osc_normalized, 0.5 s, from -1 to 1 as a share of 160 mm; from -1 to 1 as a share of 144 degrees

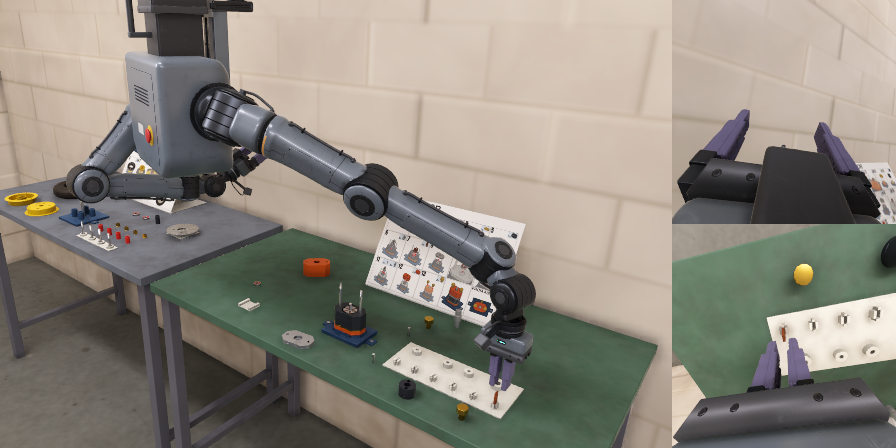R 431 -729 918, 0 0 -100, -34 94 0, 15. L 328 232 1246, 86 0 51, 0 -100 0, 94. Base. Camera -401 -1396 1640, 49 80 -35, 85 -52 2

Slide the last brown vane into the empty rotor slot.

[0.001, 0.000, -0.097, 0.000, 0.001, 0.003, 0.99, 0.000, 0.000, 0.000, 0.000, 0.000, 0.000, -1.00, 0.000, 0.000, 0.000]
